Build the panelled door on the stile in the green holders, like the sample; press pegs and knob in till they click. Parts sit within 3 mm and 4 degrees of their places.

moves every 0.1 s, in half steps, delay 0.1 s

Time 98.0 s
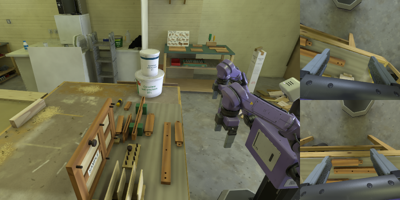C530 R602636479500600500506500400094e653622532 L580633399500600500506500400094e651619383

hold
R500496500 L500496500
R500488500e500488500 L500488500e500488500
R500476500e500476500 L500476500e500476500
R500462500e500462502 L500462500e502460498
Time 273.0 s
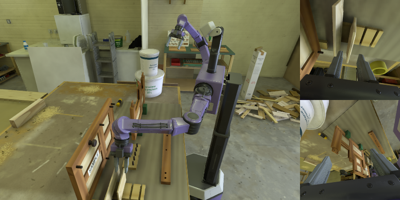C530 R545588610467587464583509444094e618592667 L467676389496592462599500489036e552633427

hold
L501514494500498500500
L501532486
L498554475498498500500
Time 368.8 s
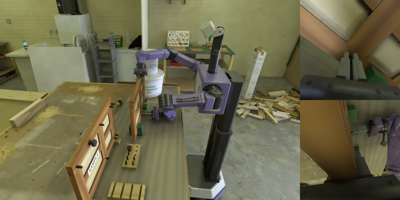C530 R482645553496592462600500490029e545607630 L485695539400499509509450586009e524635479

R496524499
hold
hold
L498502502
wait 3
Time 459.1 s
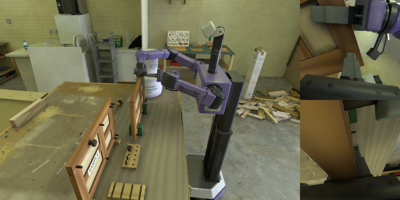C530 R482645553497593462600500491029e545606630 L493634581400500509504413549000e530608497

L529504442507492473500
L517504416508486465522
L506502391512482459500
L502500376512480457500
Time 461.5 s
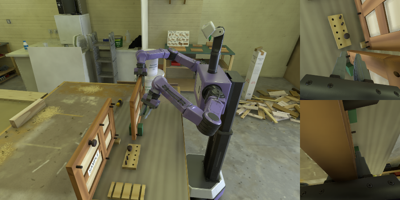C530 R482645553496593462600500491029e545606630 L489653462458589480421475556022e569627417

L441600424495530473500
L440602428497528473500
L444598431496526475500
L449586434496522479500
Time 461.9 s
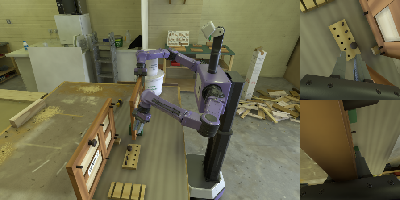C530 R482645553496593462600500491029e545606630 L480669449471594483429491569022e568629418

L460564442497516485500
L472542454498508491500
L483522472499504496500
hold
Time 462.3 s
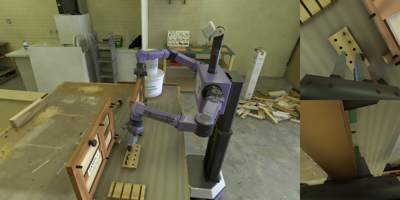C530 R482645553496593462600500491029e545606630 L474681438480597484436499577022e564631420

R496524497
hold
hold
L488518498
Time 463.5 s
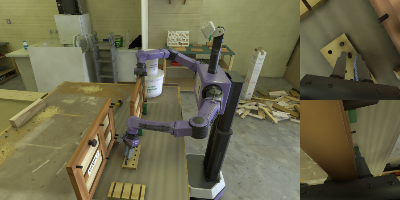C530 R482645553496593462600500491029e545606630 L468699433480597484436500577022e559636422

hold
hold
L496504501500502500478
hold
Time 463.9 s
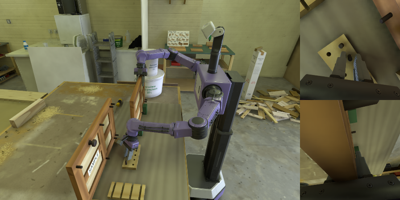C530 R482645553496593462600500491029e545606630 L468702433480597484436500577022e559637423

hold
hold
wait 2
L496482499
L496462499
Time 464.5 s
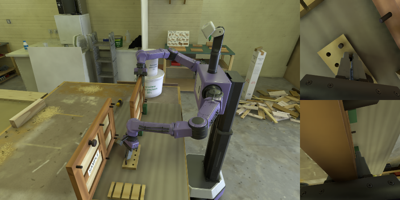C530 R482645553496593462600500491029e545606630 L468702433480597484437500577009e559637423

L496442501500498500500
L499434504500496502500
L511424518500490512500
L526418535500484522500
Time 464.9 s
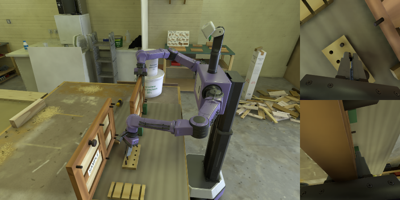C530 R482645553496593462600500491029e545606630 L468693433479596484436499577009e560635422

L539408552500478531500
L545402565502474533500
L544398573504472535500
L542400581504472533500
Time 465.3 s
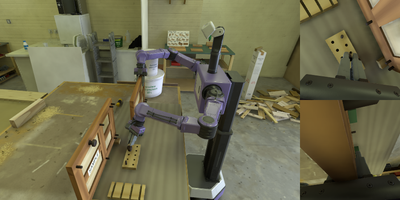C530 R482645553496593462600500491029e545606630 L474678440466592481429488569009e569632417

L539402586506474534500
L536406592506476534500
L533410598508476536500
L530412603510478536500
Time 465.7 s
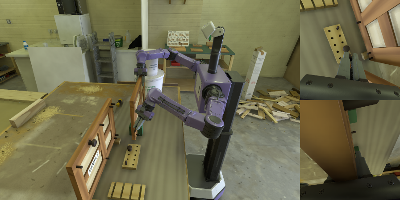C530 R482645553496593462600500491029e545606630 L482661454451584477423471557009e573630416

L529416609514480537500e460486517
L526422613516482537500
L523430618515484539500
L520434622515488541500
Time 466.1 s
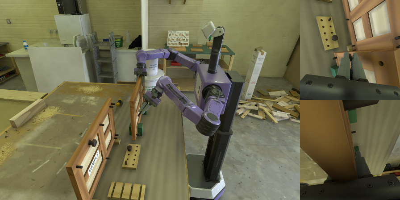C530 R482645553496593462600500491029e545606630 L488646472437573475426451545009e567627418

L518442625516490544500
L515450627516494544500
L515462629516496544500
L513470626514500545500
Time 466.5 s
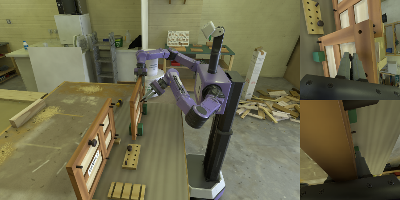C530 R482645553496593462600500491029e545606630 L492635493422557476438430535009e554621427

L512482624512502547500
L511490620512504547500
L512500614510506547500
L511508608508506546500
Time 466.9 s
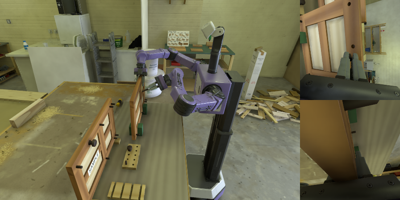C530 R482645553496593462600500491029e545606630 L495631514409536480460413529009e542614441

L510516599503506547500
L508520591502506547500
L503520572500504543500
L495516550502502535500
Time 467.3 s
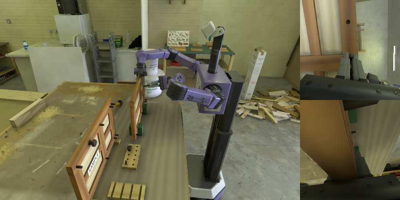C530 R482645553496593462600500491029e545606630 L497632531402509483487404526009e534604462

L479512527502500521500e498480555
L463506514e495504517
R494524497 L467504504500500502500
L477504502
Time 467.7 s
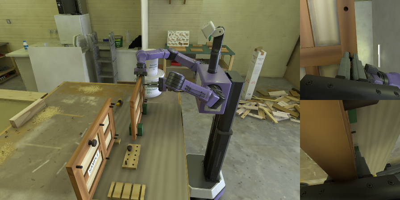C530 R482645553496593462600500491029e545606630 L495634538402494484502403525009e534599474

hold
hold
hold
L494502501500502498500
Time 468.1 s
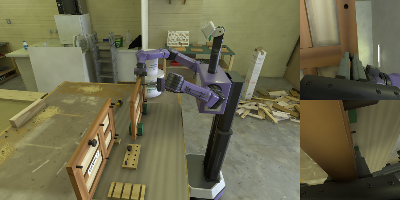C530 R482645553496593462600500491029e545606630 L493634538402493484502403526009e533600474

L492502501
L487502502
L486504501500502500500
L482504501
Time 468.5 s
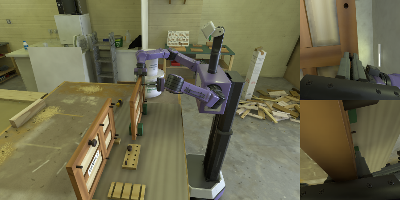C530 R482645553496593462600500491029e545606630 L492634538401494485502403526009e533601473

L481502503
L486502501
L489502502
hold
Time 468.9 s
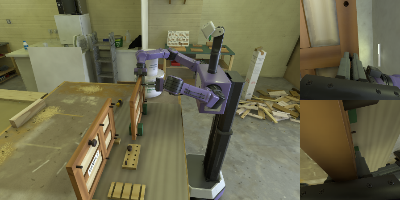C530 R482645553496593462600500491029e545606630 L491634539401494485503403526009e532603471

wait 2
L488502500
L480502500
L473502501
L473504503
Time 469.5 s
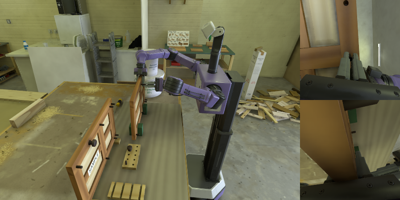C530 R482645553496593462600500491029e545606630 L489634539401494486502403526009e532604471

hold
L487504502500500500511
hold
hold
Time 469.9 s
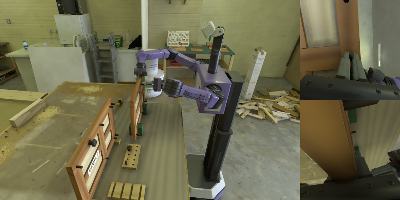C530 R482645553496593462600500491029e545606630 L487634539401493485503403526016e531606470

hold
L498502500
L520500493
L541500489
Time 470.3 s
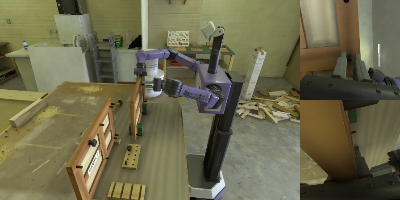C530 R482645553496593462600500491029e545606630 L487634539401493485503403526020e531606470

L537500484
L519498485
hold
L495502495
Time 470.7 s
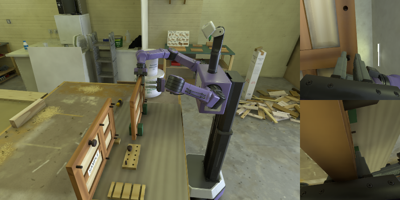C530 R482645553496593462600500491029e545606630 L493634537401493486503403526020e533601470

hold
L496502499500500498480
hold
hold
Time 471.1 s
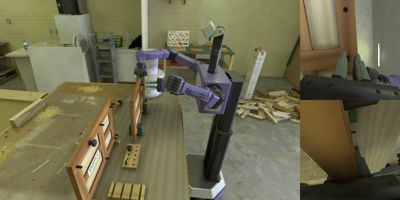C530 R482645553496593462600500491029e545606630 L493634536401494486502403526003e533601470

L494504501500500500500
L492504501
L486502501
L477502502
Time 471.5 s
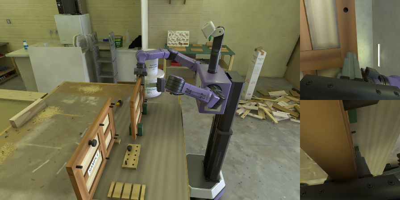C530 R482645553496593462600500491029e545606630 L493634536401494486503403525000e533601469

L473502501
L471502501
L473502501
L471502501
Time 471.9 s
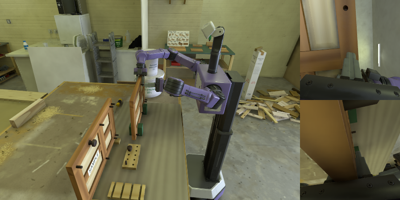C530 R482645553497593462600500490029e545606630 L490634536401494486503403525000e533603468

L471504501
hold
hold
R503526496
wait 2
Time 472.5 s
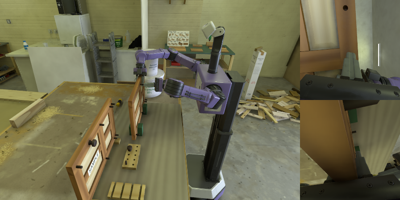C530 R482645553496593462599499489029e545607629 L489633536401493486503403525000e532605468

L498504498
L515502495500498498500
L525498486505494495500
L523494472510490492522
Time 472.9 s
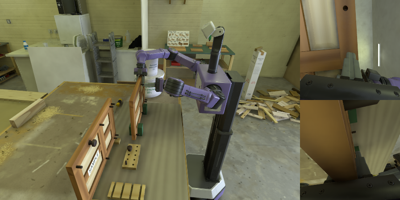C530 R482645553496593462599500490029e545606630 L490633536401494486503403525000e533604468

L505490448519484487500
L485488426524478482500
L470494407529474477500
L467502394529474475500
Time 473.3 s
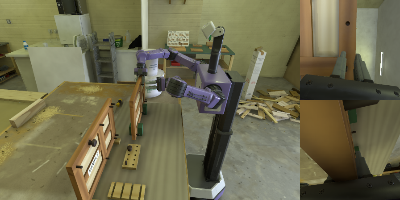C530 R482645553496593462600500490029e545606630 L492631527403504476493401514022e535602463

L470512387529476473500
L475522382529478473500
L478532376530480471500
L480540374530482469500
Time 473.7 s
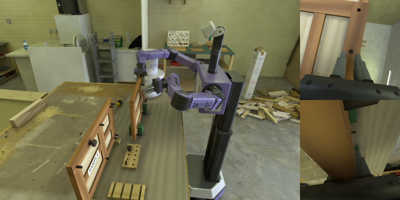C530 R482645553496593462600500490029e545606630 L488633507409524466476403495022e540611445

L483548373528484469500
L486554375528488469500
L488560378528492467500
L489562380530494467500
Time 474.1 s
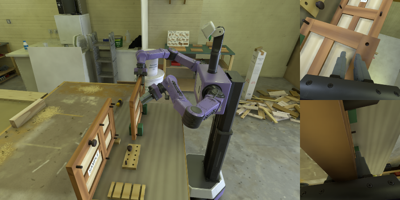C530 R482645553496593462600500490029e545606630 L486641486419546464460411476022e552624428

L489566382532496467500
L490568386532498469500
L490570390534502470500
L487568394536504470500
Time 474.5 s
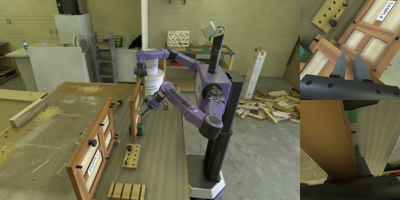C530 R482645553496593462600500490029e545606630 L485652465430566473446426460022e572630416

L484568399536506470500
L483566405538506472500
L480566411538506472500
L479564413539506475500
